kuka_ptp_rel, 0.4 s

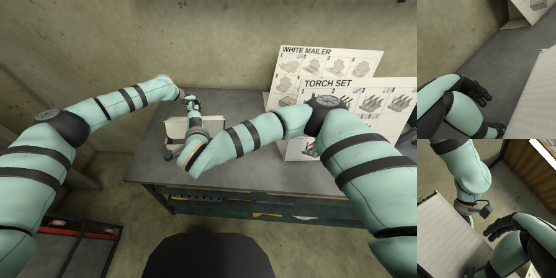R joints 93 26 -86 117 56 -131 152, 495 48 149, 64 3 -77, 77 4 64, 58, tips 13 4 104, 18 74 106, 3 75 105. L joints 82 40 -70 67 101 -53 33, 648 61 60, -12 -23 -97, -89 46 0, 40, tips 13 -13 105, 18 -66 105, 3 -65 105. Torso joints 230. Base. Head 0 43. Camera 149 1 489, 63 0 -78, 0 -100 0

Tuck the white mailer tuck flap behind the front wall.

R: PTP_REL {A1 -0.60, A2 0.32, A3 0.99, A4 -2.32, A5 3.01, A6 7.20, A7 -4.56}
R: GRIP(57.8)
R: SET_thumb({thumb_x -0.6, thumb_y 1.1, thumb_z -0.1})
L: PTP_REL {A1 -0.05, A2 0.23, A3 0.01, A4 0.40, A5 -0.14, A6 0.01, A7 0.23}
L: GRIP(39.4)
